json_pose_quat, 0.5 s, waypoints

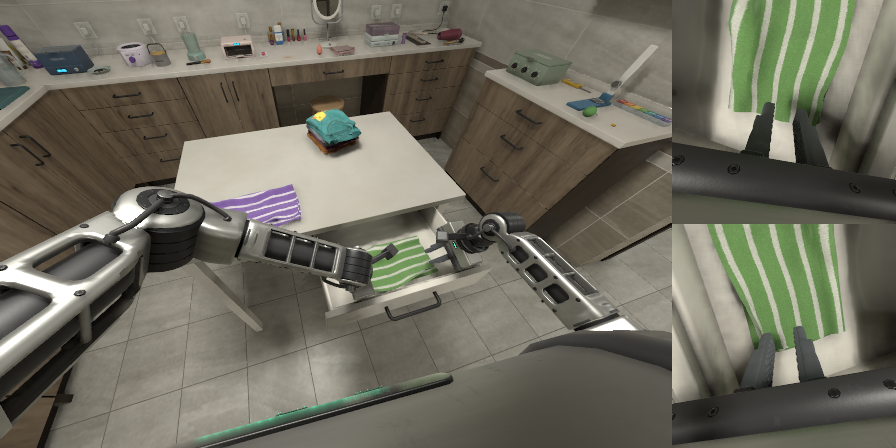R 371 -351 786, 27 26 -93, 95 7 30, 22. L 355 -132 785, 30 -22 -93, -95 -7 -30, 22. Base. Head -12 52. Camera 114 -16 1345, 60 -13 -79, -21 -98 0
{"right": {"position": [0.371, -0.351, 0.786], "rotation": [0.013, 0.655, 0.731, 0.191], "gripper": 0.022}, "left": {"position": [0.355, -0.132, 0.785], "rotation": [0.028, -0.707, 0.681, -0.189], "gripper": 0.022}, "base": [0.000, 0.000, 0.000], "head": [-0.210, 0.908]}

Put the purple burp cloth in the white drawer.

{"right": {"position": [0.351, -0.352, 0.828], "gripper": 0.025}, "left": {"position": [0.335, -0.132, 0.827], "rotation": [0.028, -0.707, 0.681, -0.190], "gripper": 0.025}, "head": [-0.208, 0.909]}
